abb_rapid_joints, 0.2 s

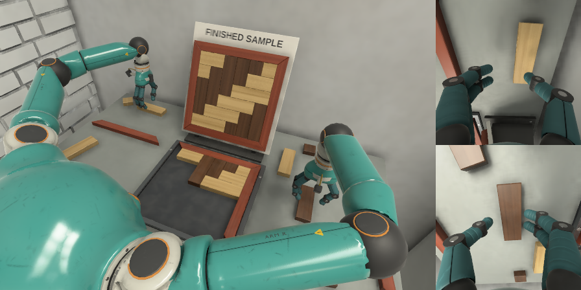R joints 119 79 -96 88 106 -81 -74, 557 -338 55, 0 0 -100, -27 96 -1, 53, tips 0 -35 145, 12 34 147, -12 34 147. L joints 100 82 -68 76 -82 95 33, 561 420 73, -2 -1 -100, 97 25 -2, 53, tips 0 36 145, 12 -34 147, -12 -34 147. Torso joints 401. Base. Camera -3 -403 680, 59 45 -66, 63 -78 3
T_ROB_R: MoveAbsJ [119.5,79.2,-95.7,87.9,105.9,-81.3,-74.2], vmax, fine, tool0;
T_ROB_R: g_MoveTo 52.6;
T_ROB_R: Set_thumb [0.0,-35.4,145.1];
T_ROB_R: Set_index [11.5,34.3,146.6];
T_ROB_R: Set_middle [-11.5,34.3,146.7];
T_ROB_L: MoveAbsJ [100.5,81.8,-67.8,76.4,-81.8,94.6,33.1], vmax, fine, tool0;
T_ROB_L: g_MoveTo 52.8;
T_ROB_L: Set_thumb [0.0,35.6,145.3];
T_ROB_L: Set_index [11.5,-34.3,146.5];
T_ROB_L: Set_middle [-11.5,-34.4,146.7];
Set_torso [400.6];
Set_base [0.0,0.0,0.0];

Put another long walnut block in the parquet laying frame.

T_ROB_R: g_MoveTo 53.0;
T_ROB_R: Set_thumb [0.0,-35.7,145.2];
T_ROB_R: Set_index [11.5,34.6,146.7];
T_ROB_R: Set_middle [-11.5,34.7,146.8];
T_ROB_L: MoveAbsJ [99.9,78.5,-68.4,66.3,-84.0,93.8,25.7], vmax, fine, tool0;
T_ROB_L: g_MoveTo 53.4;
T_ROB_L: Set_thumb [0.0,35.9,145.3];
T_ROB_L: Set_index [11.5,-35.0,146.6];
T_ROB_L: Set_middle [-11.5,-34.7,146.7];
